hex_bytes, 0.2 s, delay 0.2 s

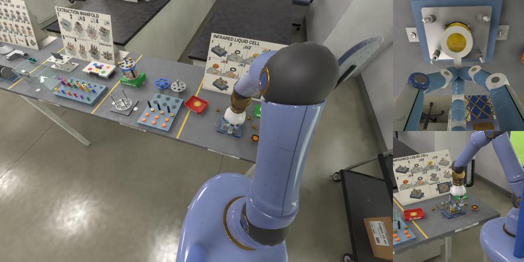R 165 639 412, 0 100 -1, 65 0 -76, 2, tips 0 -8 146, 8 5 147, -8 5 146. Base. Camera 702, 0 85 53, 100 0 0

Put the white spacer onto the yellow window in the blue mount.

7FF80482F800800800FFC8008008007FF7F480180380B80C800800800
